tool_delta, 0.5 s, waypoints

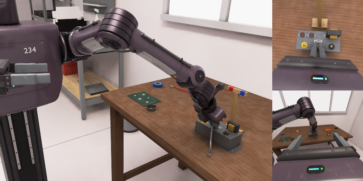R -211 178 532, 93 7 37, 37 -10 -92, 110. L 320 480 831, 43 82 38, 56 8 -82, 7. Camera 555, 1 38 92, 100 -2 0

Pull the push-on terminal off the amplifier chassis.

R500499499500500500500 L502498496490500493493
